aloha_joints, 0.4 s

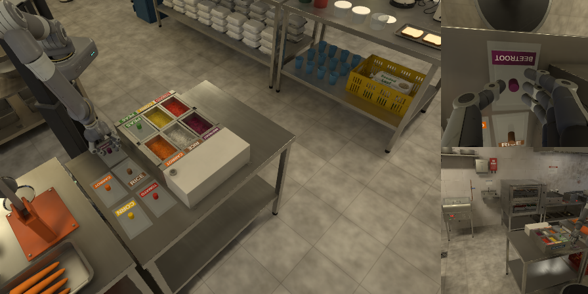R joints 66 51 18 128 -61 11 -55, 327 -266 838, 5 8 -100, 56 82 10, 34, tips 0 -30 176, 30 27 178, 0 27 178, -30 27 178. Torso joints 891. Base. Camera 1140 -1083 1929, -18 63 -75, 97 22 -5
[1.156, 0.883, 0.308, 2.227, -1.062, 0.197, -0.968, 0.22, 0.000, -0.030, 0.176, 0.030, 0.027, 0.178, 0.000, 0.027, 0.178, -0.030, 0.027, 0.178, 0.891, 0.000, 0.000, 0.000]

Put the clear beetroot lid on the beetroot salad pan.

[1.138, 0.889, 0.290, 2.224, -1.065, 0.180, -0.952, 0.03, 0.000, -0.017, 0.173, 0.030, 0.019, 0.177, 0.000, 0.018, 0.177, -0.030, 0.018, 0.177, 0.891, 0.000, 0.000, 0.000]
